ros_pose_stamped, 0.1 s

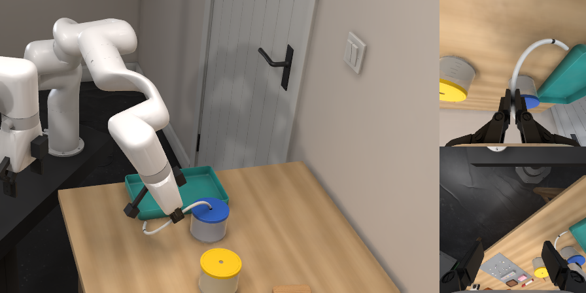R 343 -263 288, 0 0 -100, 0 100 0, 89. L 601 -14 126, 25 31 -92, -78 63 0, 7. Camera 1147 -1337 1261, -27 79 -54, 92 38 10
right_pose: {position: {x: 0.3430, y: -0.2634, z: 0.2876}, orientation: {x: 0.000, y: 1.000, z: 0.000, w: 0.000}}
right_gripper: {position: 0.0890}
left_pose: {position: {x: 0.6011, y: -0.0135, z: 0.1256}, orientation: {x: -0.422, y: 0.883, z: 0.087, w: 0.184}}
left_gripper: {position: 0.0066}

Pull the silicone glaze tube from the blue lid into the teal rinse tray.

right_pose: {position: {x: 0.3430, y: -0.2634, z: 0.2877}, orientation: {x: 0.000, y: 1.000, z: 0.000, w: 0.000}}
left_pose: {position: {x: 0.5873, y: -0.0019, z: 0.1560}, orientation: {x: -0.429, y: 0.888, z: 0.072, w: 0.150}}
left_gripper: {position: 0.0002}
